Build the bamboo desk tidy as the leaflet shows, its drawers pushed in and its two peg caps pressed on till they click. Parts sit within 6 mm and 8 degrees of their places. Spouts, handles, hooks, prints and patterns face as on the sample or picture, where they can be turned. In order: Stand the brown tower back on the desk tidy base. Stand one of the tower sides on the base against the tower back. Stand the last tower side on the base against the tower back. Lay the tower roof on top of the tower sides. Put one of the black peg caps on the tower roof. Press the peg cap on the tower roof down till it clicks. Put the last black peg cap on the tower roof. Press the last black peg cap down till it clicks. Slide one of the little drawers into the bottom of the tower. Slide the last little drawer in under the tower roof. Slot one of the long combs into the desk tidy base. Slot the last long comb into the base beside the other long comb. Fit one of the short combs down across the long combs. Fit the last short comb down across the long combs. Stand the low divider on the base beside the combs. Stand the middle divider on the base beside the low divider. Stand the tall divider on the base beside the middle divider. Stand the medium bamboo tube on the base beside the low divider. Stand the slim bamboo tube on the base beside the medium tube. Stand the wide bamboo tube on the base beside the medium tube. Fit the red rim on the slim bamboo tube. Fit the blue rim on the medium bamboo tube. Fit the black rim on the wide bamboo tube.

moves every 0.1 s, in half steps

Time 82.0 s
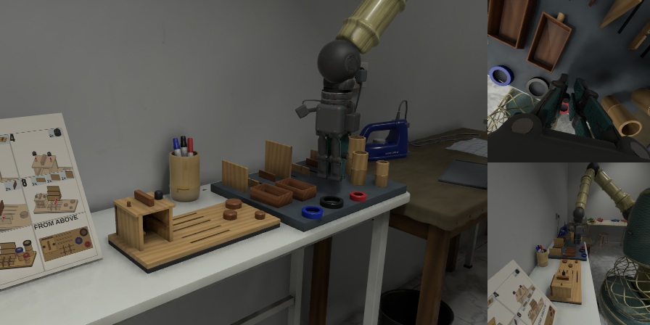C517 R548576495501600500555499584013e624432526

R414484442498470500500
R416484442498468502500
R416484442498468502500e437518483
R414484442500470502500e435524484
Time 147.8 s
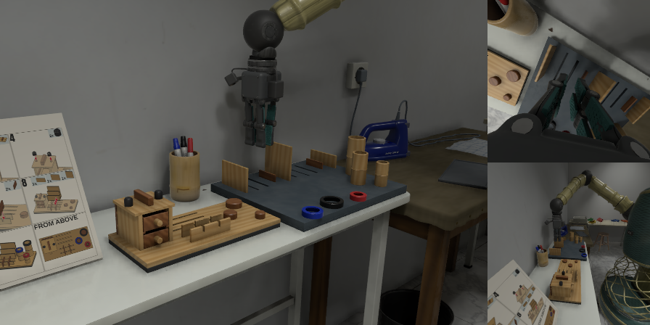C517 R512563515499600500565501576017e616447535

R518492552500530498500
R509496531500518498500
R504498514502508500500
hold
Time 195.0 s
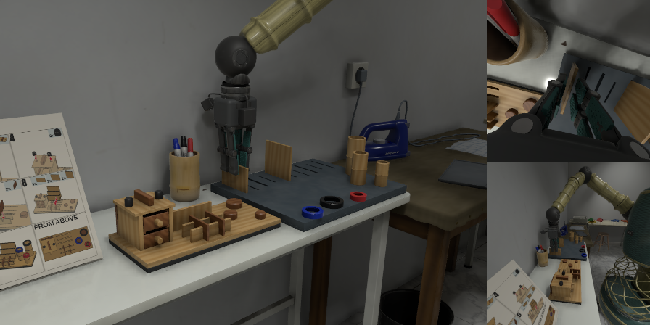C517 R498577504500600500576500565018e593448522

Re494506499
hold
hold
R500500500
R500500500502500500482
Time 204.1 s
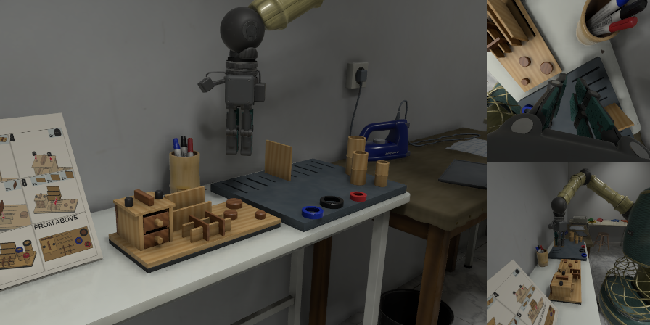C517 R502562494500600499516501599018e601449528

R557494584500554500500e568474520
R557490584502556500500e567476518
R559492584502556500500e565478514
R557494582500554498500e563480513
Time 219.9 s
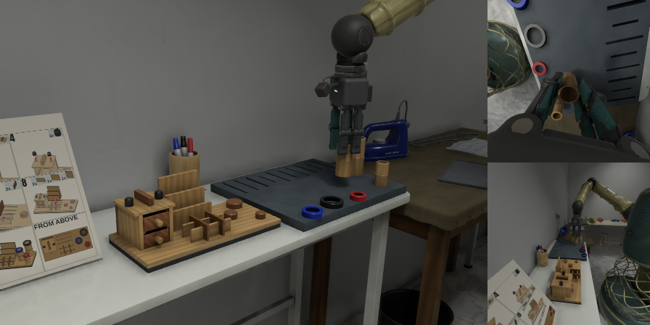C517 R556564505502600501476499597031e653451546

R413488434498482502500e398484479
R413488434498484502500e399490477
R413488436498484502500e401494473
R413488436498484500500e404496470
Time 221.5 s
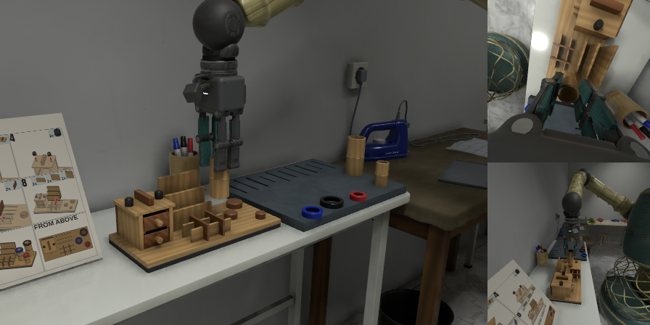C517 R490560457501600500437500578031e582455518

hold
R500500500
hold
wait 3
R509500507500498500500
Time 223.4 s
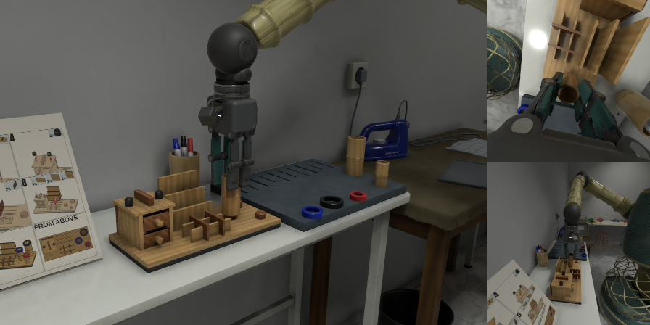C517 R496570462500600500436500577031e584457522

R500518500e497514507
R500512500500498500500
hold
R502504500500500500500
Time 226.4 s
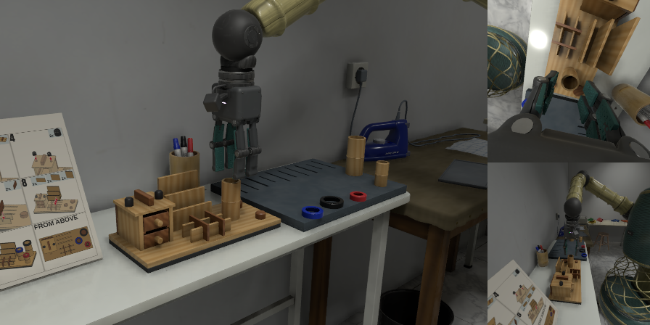C517 R499563463500600500436500577048e589454524

R573494543500506500500e569484538
R584502550500506500500e579488543
R591504553500506498500e586490544
R591504553500506498500e587492541
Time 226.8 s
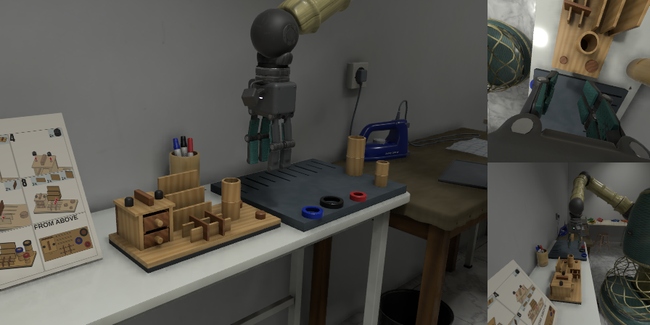C517 R517563474499600500440500580048e606451533

R589504553500506500500e591494539
R589506551500506500500e593498536
R591504553500506498500e596500534
R591504553500506498500e598504532
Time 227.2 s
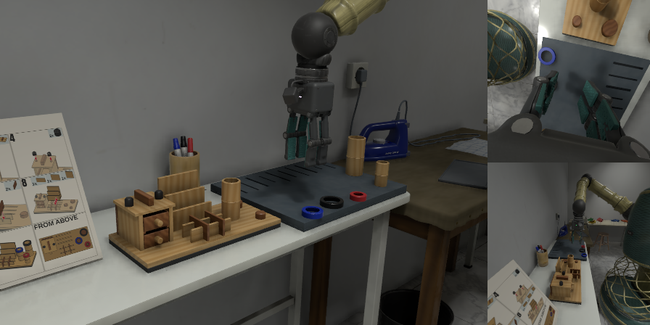C517 R536564485499600500443500582048e627450541

R589504553502506498500e602506529
R589504553502508498500e603510525
R589504553500508498500e609514522
R589504553500506498500e614518519
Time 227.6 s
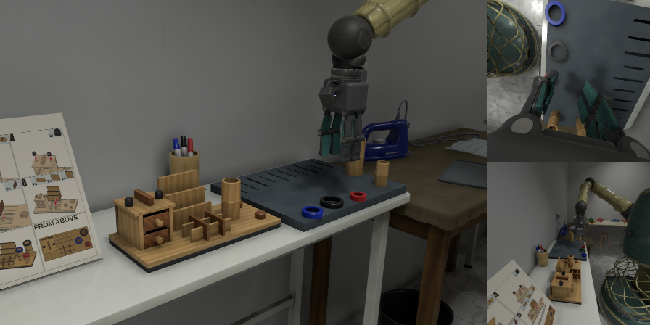C517 R556565496499600500448500585048e651453547

R589506553502506498500e616522517
R589506553502506498500e617530512
R583504550502506500500e614532507
R573504543e601532501
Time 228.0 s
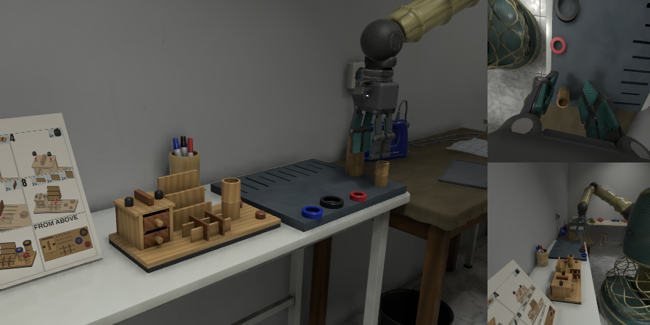C517 R575566507499600500452500588048e676460550

R551502531502504498500e571524499
R529500518
R511500508
hold
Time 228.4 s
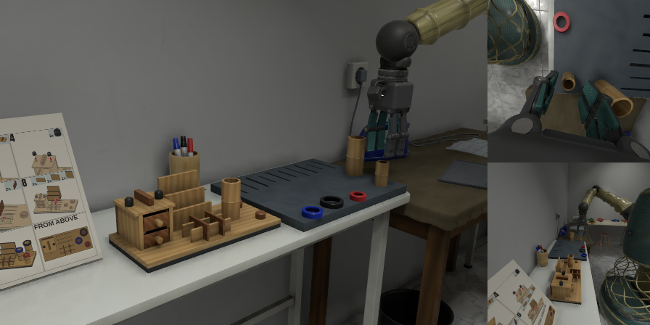C517 R582567512499600500453500588048e687464550

hold
hold
hold
R500510500
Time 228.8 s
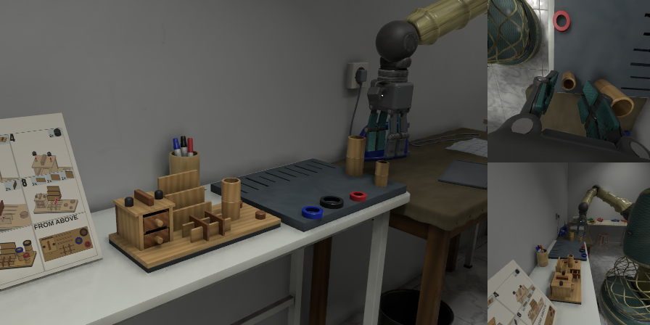C517 R582567512500600500453500588048e687463550

R498522498500500498500
R498534498
R498538498502500498500
R500532498
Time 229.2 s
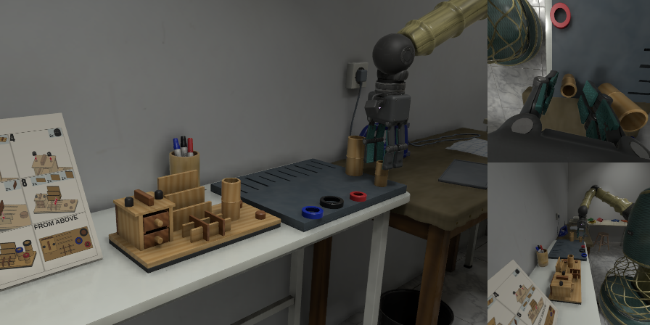C517 R582574512501600501453500588048e683464551

R498522498
hold
R500502500
hold
hold
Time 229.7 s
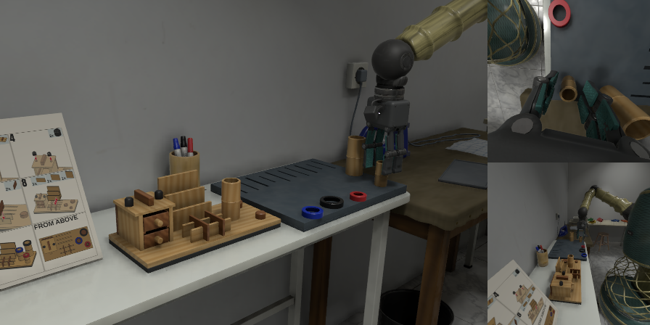C517 R582576512501600501453500588048e681465552

R500500500500500500460
R500500500500500500460
R500500500500500500460
R500500500500500500471
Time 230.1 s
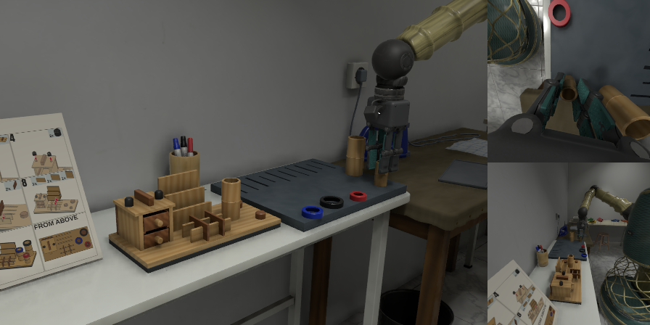C517 R582576512501600501453500588025e681465552

hold
hold
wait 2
R498486498e506502499
R495474495
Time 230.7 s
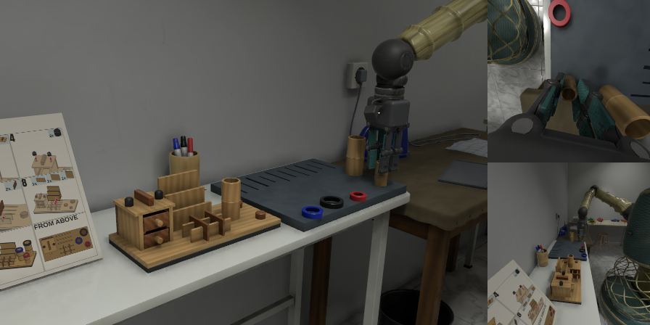C517 R582576512501600501453500588025e682465552

R479466485
R457464470
R435468455e416460493
R421474445e398462491
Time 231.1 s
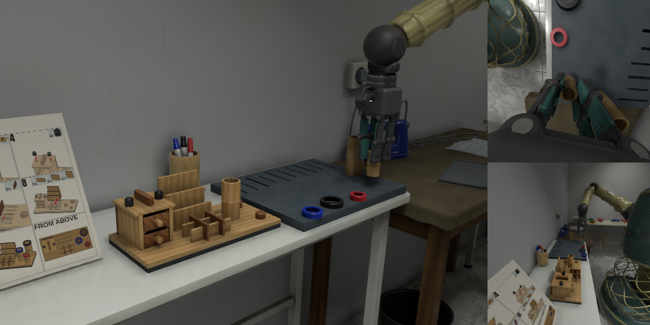C517 R574568506502600501453500588025e671458550

R416478442e390464484
R414478440e392466480
R414478440498500502500e397472477
R414478440e401476475
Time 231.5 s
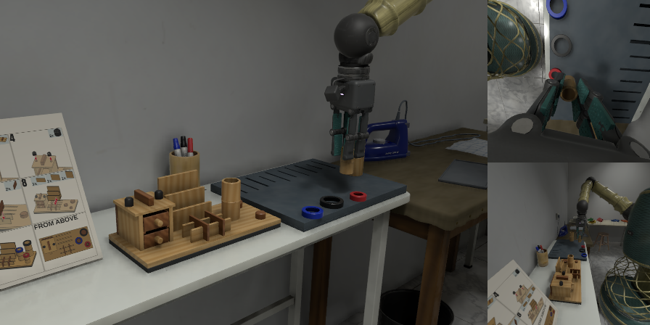C517 R555563494502600501453500588025e647450545

R414478442e402480470
R414478442e406482468
R414478440e408486466
R414478440498500502500e411488463
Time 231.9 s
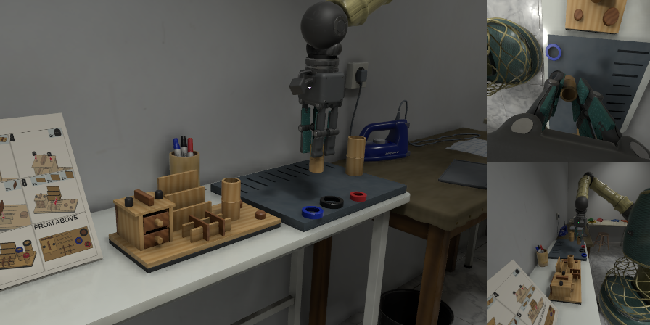C517 R537559481501600501453500588025e626446538

R414478442e415490460
R414478442e417494460
R414480442e419496458
R417482444e422498455
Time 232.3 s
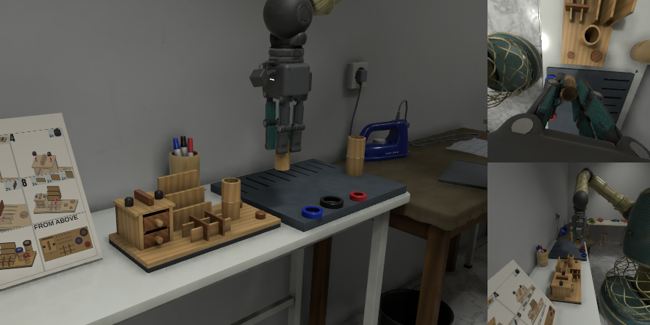C517 R518554468501600500453500589025e607445529

R427490448e431504460
R441502458e443510468
R462516475
R482522491
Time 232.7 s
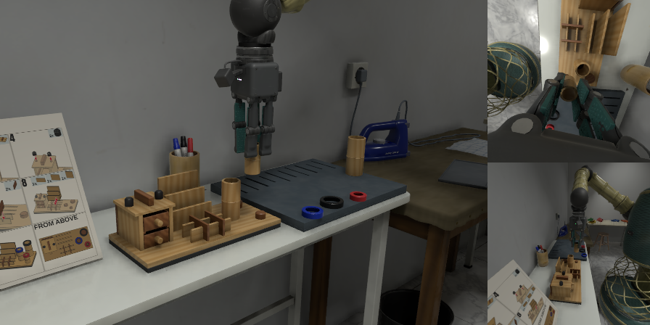C517 R505554459501600500453500588025e594446521

hold
R502504500
hold
hold
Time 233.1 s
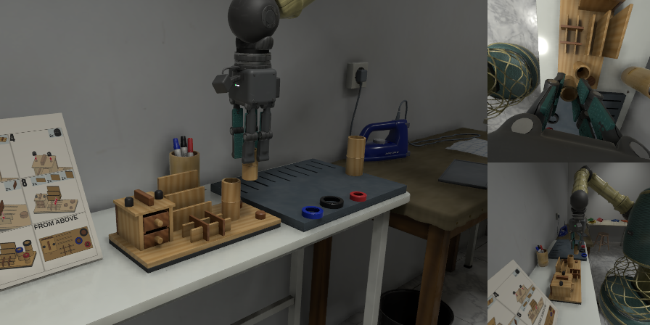C517 R505556459500600500453500588025e593447521

hold
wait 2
R511500504
R522504511
R526510514
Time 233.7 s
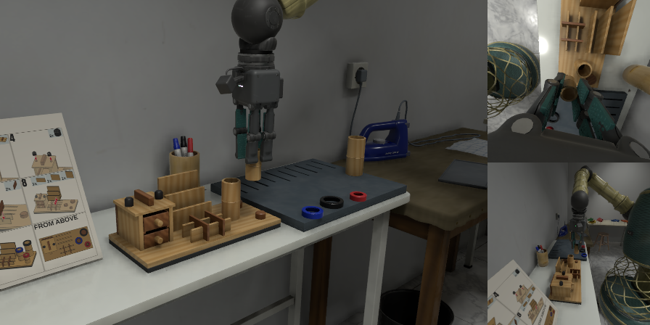C517 R507557460500600500453500588025e595446522

R524518514
R517524507e504510512
R507526503e495514507
R500526500e490512502
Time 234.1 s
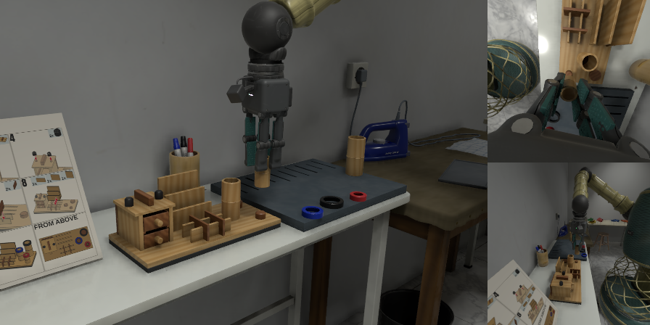C517 R511561462500600500453500589025e597448524

R500524498e490510500
R500524500e490510502
R500526500e490510502
R500526498e490510500
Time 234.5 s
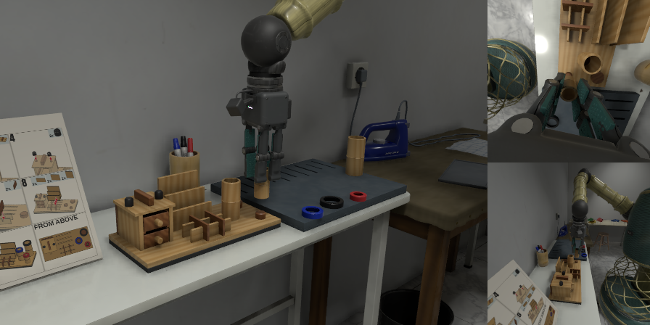C517 R511567462500600500453500588025e594450525

R500524498e490510500
R500522500e490510502
R500522502e492510501
R500518500e494508501
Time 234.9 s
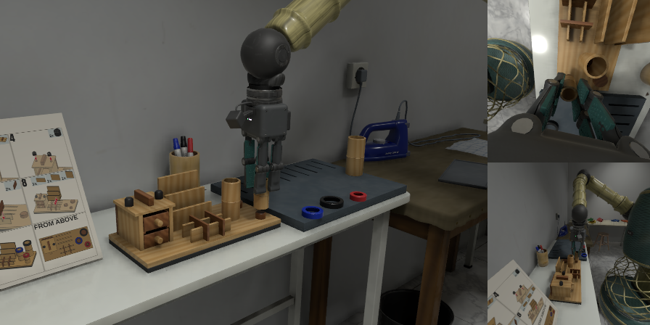C517 R510572462501600500453500589025e592452525

R500512498e494506501
R500510500
R500512500
R500514500
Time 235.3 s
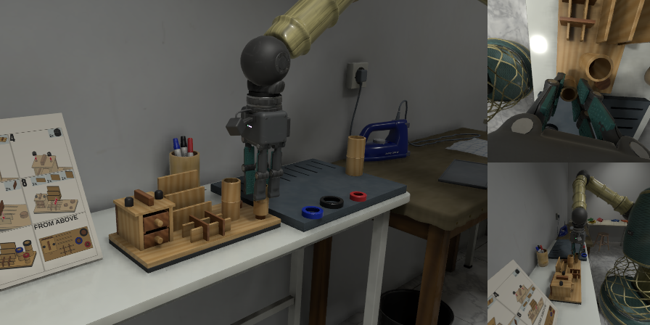C517 R510575462500600500453500588025e591454525

R500516500
R500514500
hold
hold
R502508500
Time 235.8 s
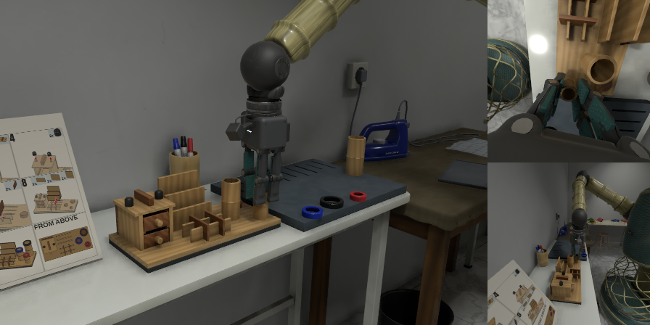C517 R510577462500600500453500588025e590454524

R500514500
R500516500
hold
R502518500
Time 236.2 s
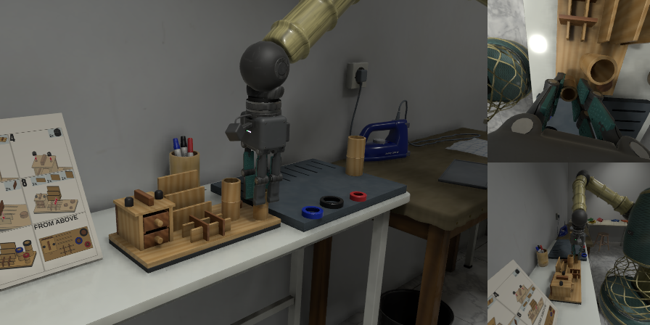C517 R510577462501600501453500589025e590454524

R502516500
R502510500
R502504500
hold
hold
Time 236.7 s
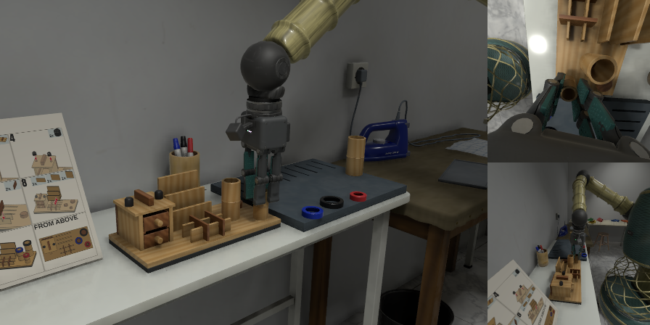C517 R510577462500600500453500588025e590454524

R500504500500500500516
hold
hold
hold
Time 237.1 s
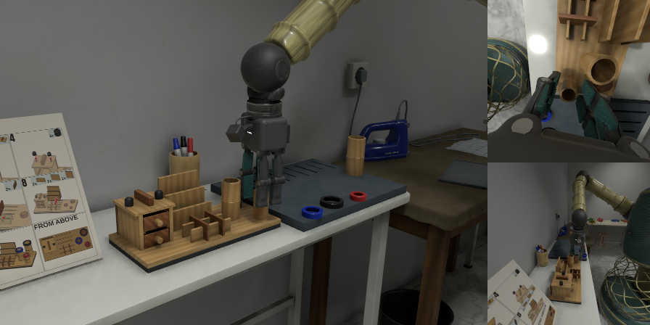C517 R510577462500600500453500588041e590454524

hold
R500498500
Re501506504
hold
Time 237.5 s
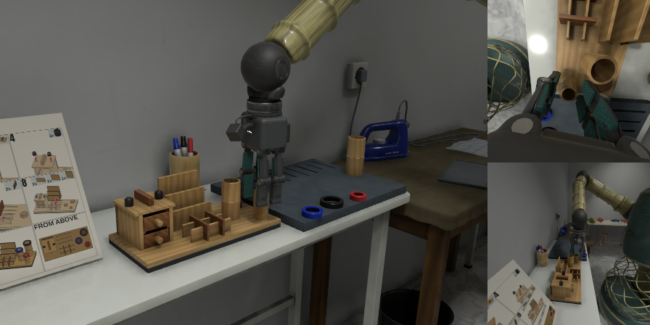C517 R510577462500600500453500588041e590454524

hold
R500486500500500500512
R502470500
R505458503
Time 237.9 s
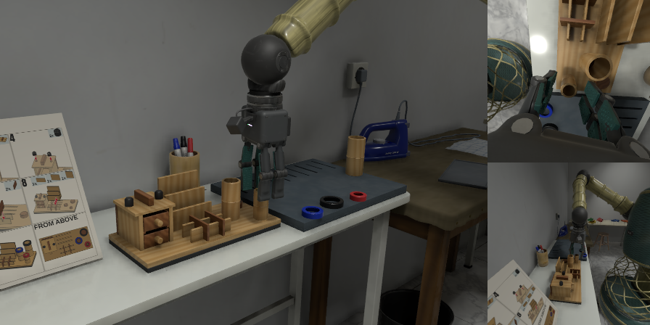C517 R511573462500600500453500588053e591453524

R510456511e530484510
R527464532500496500500e549490527
R547472556500492500500e571492540
R561480572500490500500e586496548
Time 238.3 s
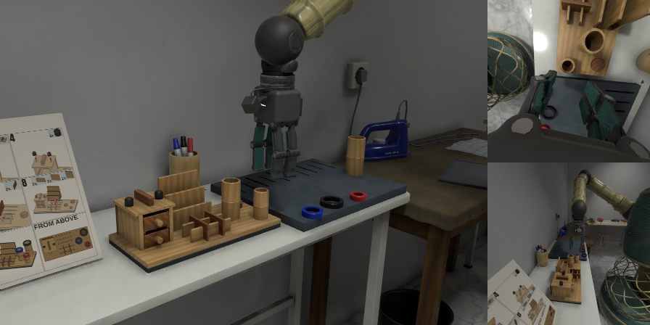C517 R518565471500600500450499587053e602450530

R569488579500490498500e595502550
R569490583500488498500e599506550
R569490583500488500500e602508545
R571488582502488500500e605510541
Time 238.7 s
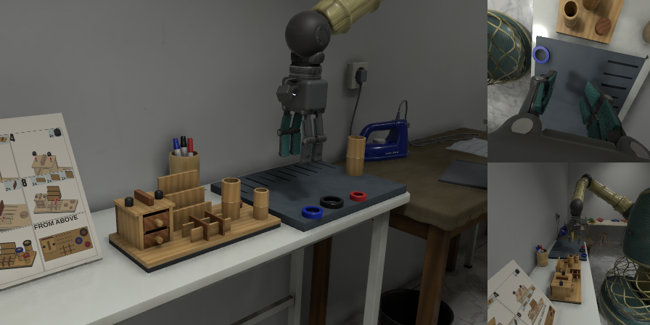C517 R533563489499600500443500582053e624451540

R571490582502490498500e607514538
R569490583500490498500e608516532
R569490583500488500500e609518528
R569488583502488500500e609524524
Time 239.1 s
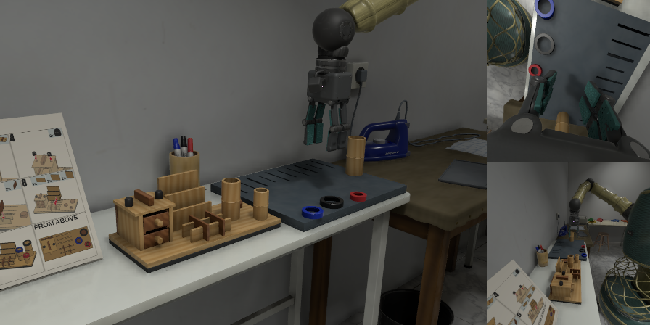C517 R549561506499600499436500577053e648455548

R571488582502490498500e608526518
R571490582502490498500e607530514
R569490583502488498500e605532510
R564488577502490500500e598532505
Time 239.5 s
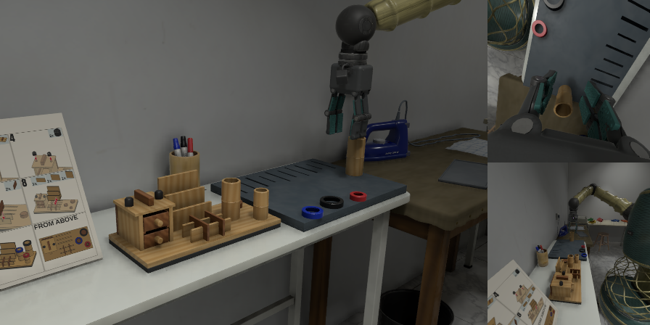C517 R564559524499600500430500571053e672462551

R557490568500492500500
R540494551502494498500
R523496531502496498500
R508498513
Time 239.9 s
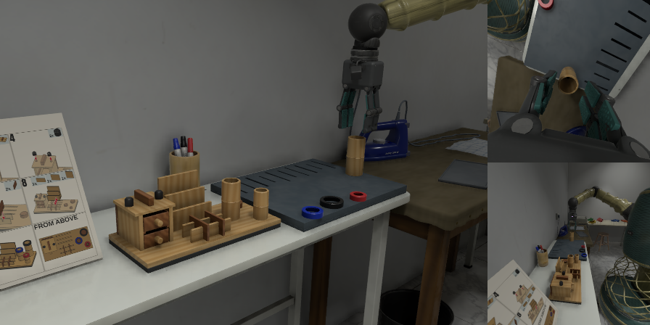C517 R572558533499600499427500568053e686466551

R503498504
hold
hold
hold
hold
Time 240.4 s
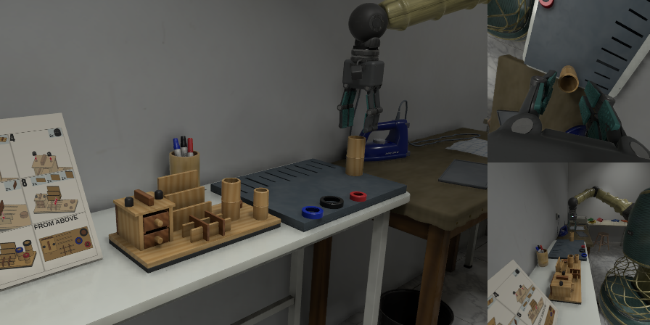C517 R572558534500600500427500568053e686466551

R499510496502498500507
R497522494502498498500
R497534494502500498500
R497538496e485514508
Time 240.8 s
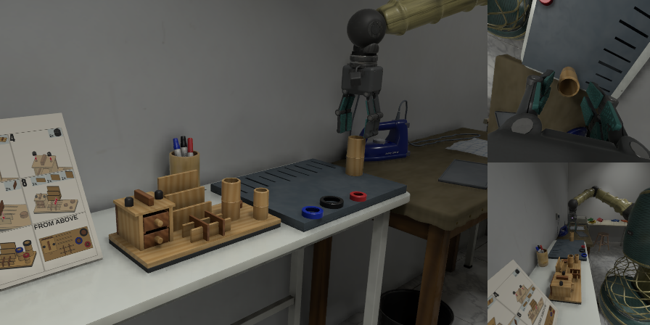C517 R572562533501600501427500568060e684466552

R500532498
R500522498
hold
hold
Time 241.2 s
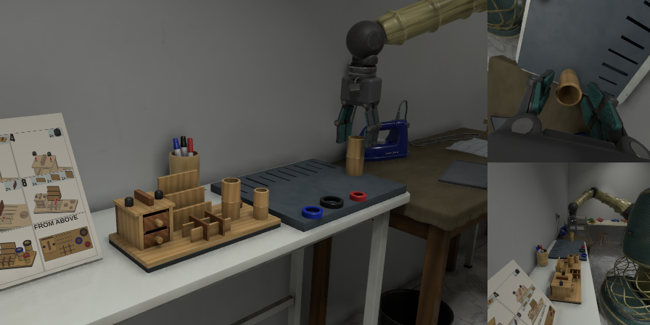C517 R572567533501600501427500568060e682469553

R500500500
hold
R500500500500500500460
R500498500500500500460
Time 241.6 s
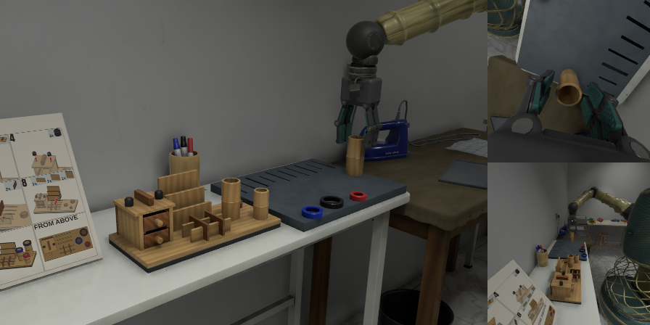C517 R572567533501600501427500568059e682469553

R500498500500500500460
R500500498500500500460
R500500498500500500490
R500500500500500500490
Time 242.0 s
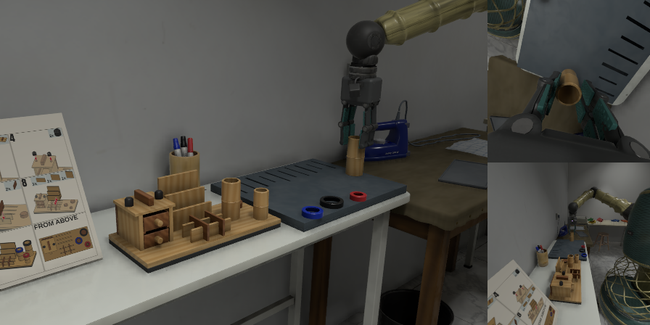C517 R572567533501600501427500568038e682469553

R498500500500500500490
hold
hold
hold
hold
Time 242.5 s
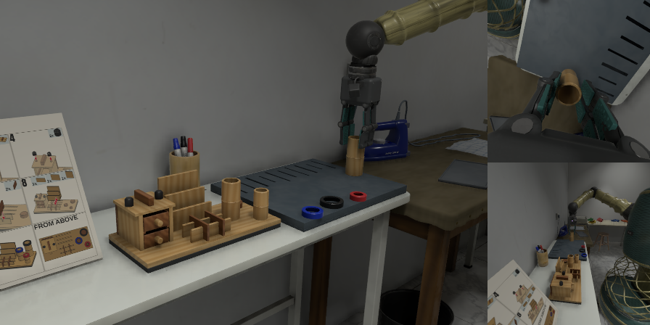C517 R571567533501600501427500568038e682469553

hold
R500488498
R497476496
R481466485
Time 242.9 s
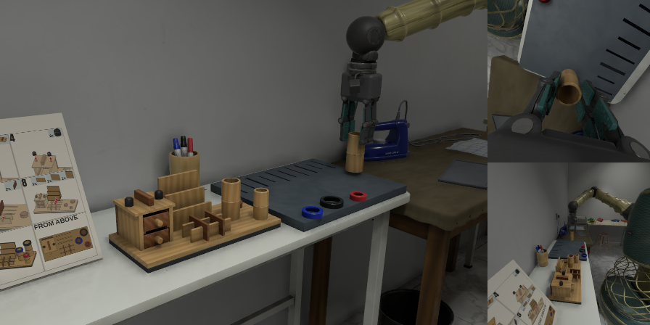C517 R571565532501600501427500568038e682467553

R463466469500498500500e461474496
R442470452500496500500e435468496
R430474442500496500500e414466493
R422478437500496500500e405466490
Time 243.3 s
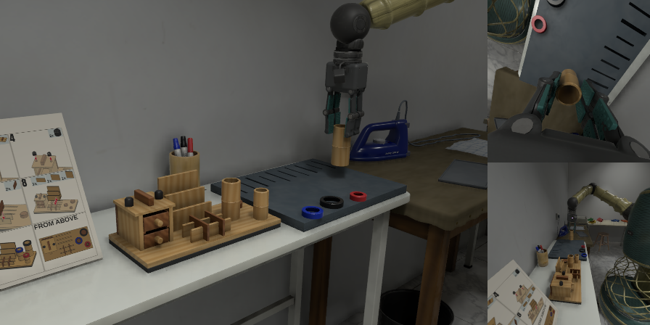C517 R558558522501600501425500566038e669461551

R422480437e405468486
R422480437498496500500e407472484
R422480437e408474482
R422480437500496502500e410478477
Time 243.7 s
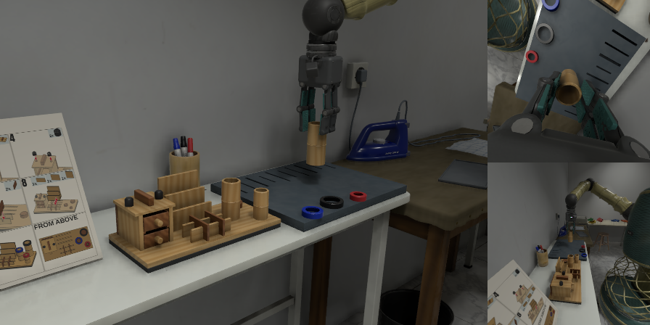C517 R541554508501600501423501564038e648454548

R422480437500496502500e413480475
R424480437498496502500e413482471
R422480437e414484469
R422480437498496502500e416488466
